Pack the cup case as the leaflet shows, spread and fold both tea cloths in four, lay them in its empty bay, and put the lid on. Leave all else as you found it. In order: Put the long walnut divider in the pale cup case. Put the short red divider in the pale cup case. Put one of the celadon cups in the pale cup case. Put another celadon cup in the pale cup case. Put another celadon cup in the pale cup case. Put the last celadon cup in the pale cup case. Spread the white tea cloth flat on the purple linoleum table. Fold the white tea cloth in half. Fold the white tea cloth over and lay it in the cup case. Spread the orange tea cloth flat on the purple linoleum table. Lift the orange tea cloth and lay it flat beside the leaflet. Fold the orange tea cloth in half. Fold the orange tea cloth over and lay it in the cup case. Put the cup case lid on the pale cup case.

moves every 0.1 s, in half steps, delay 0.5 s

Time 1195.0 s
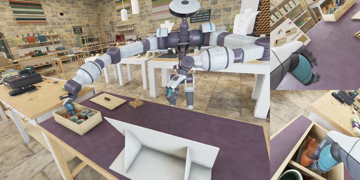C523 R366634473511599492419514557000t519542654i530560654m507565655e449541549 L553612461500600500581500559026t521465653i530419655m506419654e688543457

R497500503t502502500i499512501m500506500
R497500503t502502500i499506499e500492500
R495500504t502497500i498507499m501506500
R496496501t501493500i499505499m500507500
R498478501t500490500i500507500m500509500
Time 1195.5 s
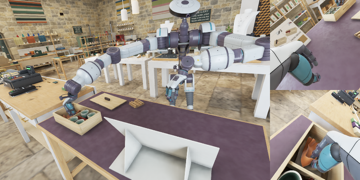C523 R365634474511599492419514557002t520544653i531565655m505567654e449541549 L553612461500600500581500559026t521465653i530419655m506419654e688543457

R500458500m500506500
R501442502501494502500
R499436504501486504500t500498500
R497430513505478509500
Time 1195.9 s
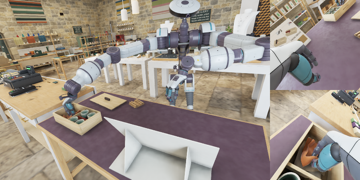C523 R364634474511599492419514557008t522545653i529574654m506573654e449540549 L553613461500600500581500559026t521465653i530419655m506419654e688543457

R499430521505470511500t500499500m500501500
R512446536505464509500e467460598
R528470550504460505500t500498500i500501500m500501500e468472617
R546494562501460502500m500501500e472486632
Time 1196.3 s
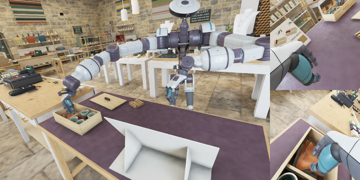C523 R364625474510599493417513554023t521536653i529580654m506580654e448537552 L553613461500600500581500559026t521465653i530419655m506419654e688543457

R556506568498460501500t500498500i500502500m500501500e479494634
R561514572498460501500m500501500e486504639
R561514572500460500500t500499500i500502500m500502500
R562518574499462498500t500499500
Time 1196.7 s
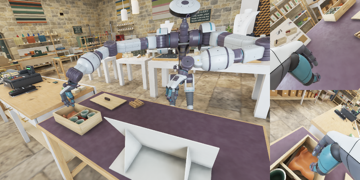C523 R365613480504600498407505535025t521536653i530580654m506581654e442528567 L553613461500600500581500559026t521465653i530419655m506419654e688543457

R561510570499462498500t500498500i500502500m500502500
R561514572499460498500
R561516572499460498500t500498500m500501500
R559516573499460498500m500501500
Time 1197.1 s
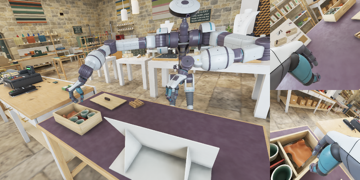C523 R377613493502600499400502507028t521534653i530582654m506582654e438526594 L553612461500600500581500559026t521465653i530419655m506419654e688543457

R561514572500460500500t500499500i500501500m500501500
R561514572500460500500m500501500
R561514572499460498500t500498500i500502500m500502500
R559514573499460498500e544510600
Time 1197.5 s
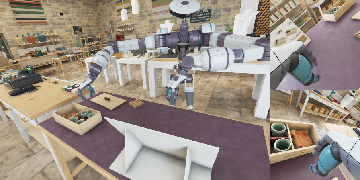C523 R390616508502600500402501480032t521532653i530584654m506584654e440530619 L553613461500600500581500559026t521465653i530419655m506419654e688544457

R559514573499460498500e548510599
R559516573500460500500i500501500m500501500
R556512568498464501500
R535514546499476498500
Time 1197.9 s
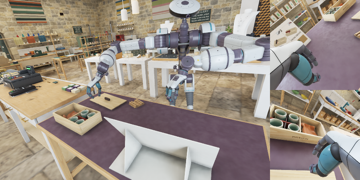C523 R403618522500600501412500453034t521531653i530585654m506585655e446533641 L553612461500600500581500559026t521465653i530419655m506419654e688544457

R513504517
hold
hold
hold
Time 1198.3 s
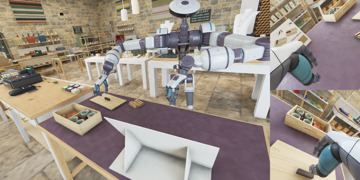C523 R415621536499600500428499430037t521529653i530587654m506587655e456534661 L553612461500600500581500559026t521465653i530419655m506419654e688543457

hold
hold
R499500502
hold
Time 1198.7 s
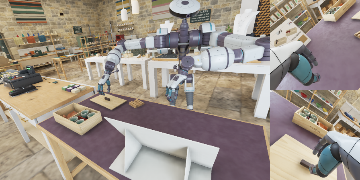C523 R419622540500600500433500425038t521529653i530587654m506587655e460533667 L553613461500600500581500559026t521465653i530419655m506419654e688543457

hold
hold
hold
R502524499
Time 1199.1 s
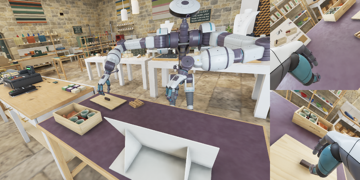C523 R419622540500600500433500425038t521529653i530587654m506587655e460533667 L553612462500600500581500559026t521465653i530419655m506419654e688543457

R504546499e492510488
R504560499e489510482
R502556499e492514486
R502550499e492510488
R502538499e492506486
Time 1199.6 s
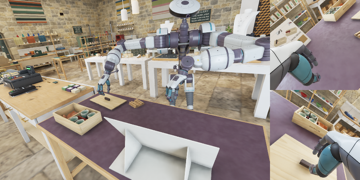C523 R418622540500600500433500425038t521529653i530587654m506587655e460533667 L553612461500600500581500559026t521465653i530419655m506419654e688543457

R499516498e496502493
Re499502498
hold
R501504502501500502500t500498500
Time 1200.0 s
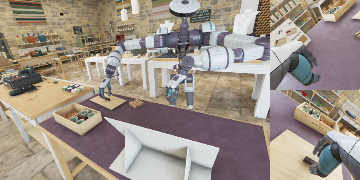C523 R419632540500600500433500425038t521529653i530587654m506587655e458534664 L553612461500600500581500559026t521465653i530419655m506419654e688543458

hold
hold
R498502501
Rt500499501m500498500
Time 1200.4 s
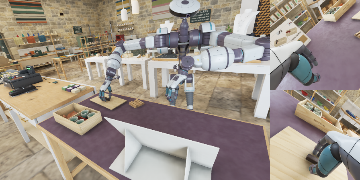C523 R419637540500600500433500425037t521530653i530587654m506587655e457535663 L553613462500600500581500559026t521465653i530419655m506419654e688543457

Rt500503501i500496501m500495500
Ri500496500
Rt500505500i500495500m500495500
Rt500507500i500494500m500495500
Rt500507499m500495500
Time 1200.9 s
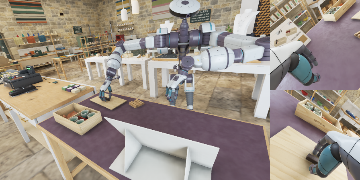C523 R419637540500600500433500425037t521530653i530587654m506587655e457536663 L553613461500600500581500559026t521465653i530419655m506419654e688543457

Rt500507499i500495500m500495500
Rt500507499i500494500m500495500
Ri500494500m500495500
Rt500504500i500494500m500495500
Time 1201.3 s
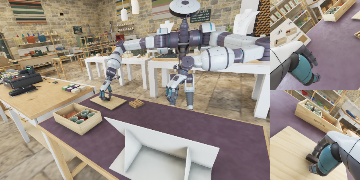C523 R419636540500600500433500425032t521531654i530583655m506582655e457535663 L553612462500600500581500559026t521465653i530419655m506419654e688543457

Rt500499500i500493499m500495500
Ri500493500m500499500
Rt500504499i500496499m500498499
Rt501512497i500494497m500497498
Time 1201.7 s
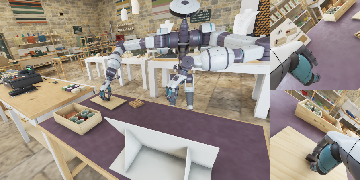C523 R419636540500600500433500425019t521537653i530577655m506576655e457535663 L553612461500600500581500559026t521465653i530419655m506419654e688543457

Rt502518495i500491496m500495497
Rt502518495i500490496
R501502502i500489496m500494497
Rt501516495
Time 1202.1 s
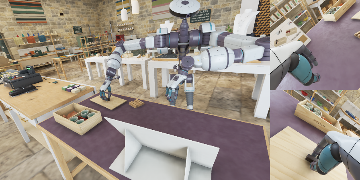C523 R419636539499600500433499425014t521538653i530571656m506572655e457536663 L553612461500600500581500559026t521465653i530419655m506419654e688543457

Rm501494498
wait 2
R501472502
R501440502
R499404498e516484527
R494390493e512486522
R473400476500498500500e496490495
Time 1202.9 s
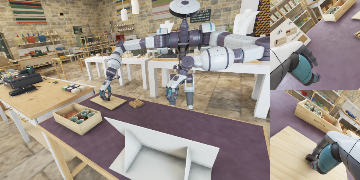C523 R419637540500600500433500425011t522541653i530571655m506572655e457536663 L553612461500600500581500559026t521465653i530419655m506419654e688543457

R448426454500496500500e478494465
R426462435501494498500e462498438
R412484422500494500500
R407492420500492500500
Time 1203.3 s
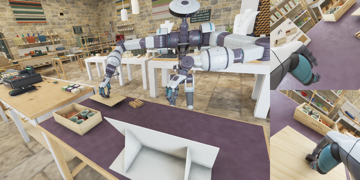C523 R419627540499600500433500426011t522541653i530571655m506572655e459534666 L553612461500600500581500559026t521465653i530419655m506419654e688543457

R410494423499492502500
R411494425499492502500
R411496425499494502500
R410496423499494502500
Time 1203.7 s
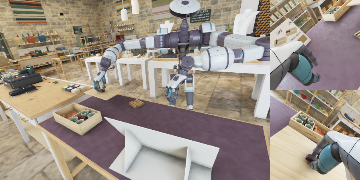C523 R412612534500600500435500424011t522541653i530571655m506572655e456532661 L553613462500600500581500559026t521465653i530419655m506419654e688544457

R416498428499494502500
R446498453
R479498483
hold
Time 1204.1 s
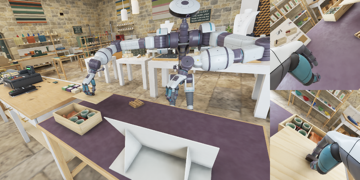C523 R391610517500600500440500420011t522541653i530571655m506572655e446531642 L553612461500600500581500559026t521465653i530419655m506419654e688543457

hold
hold
hold
R499502496
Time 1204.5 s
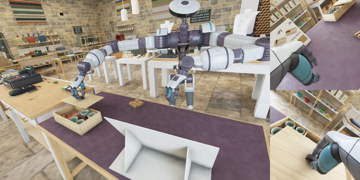C523 R375610503501600500443500418011t522541653i530571655m506572655e440530624 L553613461500600500581500559026t521465653i530419655m506419654e688543457

hold
hold
hold
R502500462
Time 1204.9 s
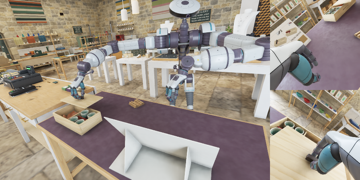C523 R375610504500600499443499418011t522541653i530571655m506572655e441530624 L553612462500600500581500559026t521465653i530419655m506419654e688543457

R502502425t502516495i499489496m500493497
R505504397502500501500e487492406
R504504399
R502496400501500504500
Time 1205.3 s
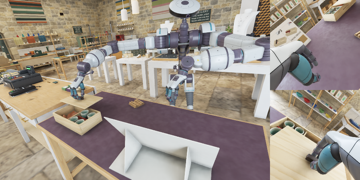C523 R374610503500600499443499418011t522541653i530571655m506572655e440530623 L553613461500600500581500559026t521465653i530419655m506419654e688543457

R504502410
R504508424
R503516441
R500514469
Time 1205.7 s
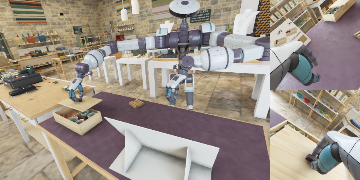C523 R375612491500600500443500418011t522540653i530571655m506572655e439530612 L553612462500600500581500559026t521465653i530419655m506419654e688543457

R501504487
R500496500499502502500
hold
hold
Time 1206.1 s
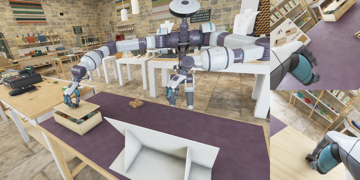C523 R375613473499600501443500418011t522540653i530571655m506572655e438529593 L553612461500600500581500559026t521465653i530419655m506419654e688543457

R500506500500496500500
R498514501500494500500
R498516501
R500514500
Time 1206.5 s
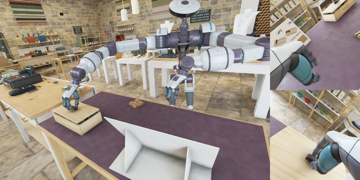C523 R375615468498600501442500418011t522540653i530571655m506572655e438530589 L553613461500600500581500559026t521465653i530419655m506419654e688543457

R502514499
R500512500
R500506500
hold
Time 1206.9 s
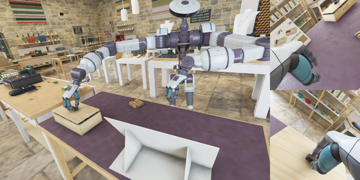C523 R375616468498600500444499417011t522540653i530571655m506572655e438530589 L553613461500600500581500559026t521465653i530419655m506419654e688543457

hold
R501504502t501508498i500494498m500497498
Rt500499500i500499500m500499500
Ri500501500m500501500
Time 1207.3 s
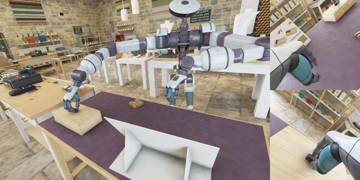C523 R375619468498600500444499417011t522540653i530571655m506572655e438531588 L553612461500600500581500559026t521465653i530419655m506419654e688543457

Rt500499500
Rt500499500i500501500m500501500
Ri500501500m500501500
Rt500494500i500506500m500505500
Rt500490500i500512499m500511499
Rt500486500i500516499m500511499
Rt500487500m500507500
Rt500490500i500503500
Rt500493501i500497501
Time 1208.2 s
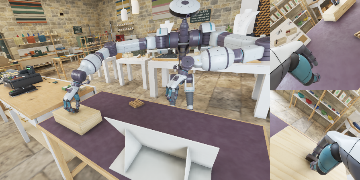C523 R375619468498600500444499417015t522539653i530574655m506574655e438531588 L553613461500600500581500559026t521465653i530419655m506419654e688543457

Rt499496501
Rt499498501
Rt500503500
Rt500506500
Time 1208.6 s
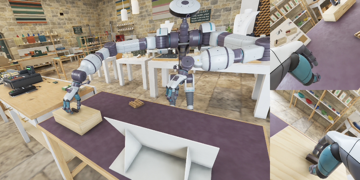C523 R375619468498600500444499417040t522527652i530589654m506585654e438531588 L553613461500600500581500559026t521465653i530419655m506419654e688543457

hold
Rt500506500
Rt500506499i500496499m500498499
Rt501511498i500493498m500496499
R498488499t500503500i500501500m500501500
R498456499m500502501
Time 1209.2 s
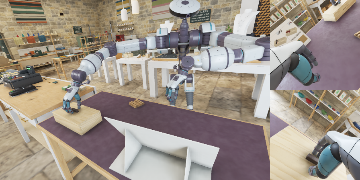C523 R375619469498600500444499417041t522525653i530585655m506585655e438531588 L553612461500600500581500559026t521465653i530419655m506419654e688543457

R504422507
R514402521e497472549
R528400540t500499500
R538406556
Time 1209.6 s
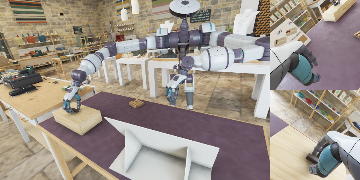C523 R375619469498600501444499417031t522531653i530582654m506584654e438531588 L553612462500600500581500559026t521465653i530419655m506419654e688543457

R533432551
R516468529
hold
hold
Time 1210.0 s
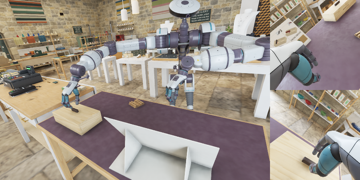C523 R376607470498600500444499417034t522532653i530585655m506586655e438528593 L553613461500600500581500559026t521465653i530419655m506419654e688543457

hold
hold
hold
R501496504
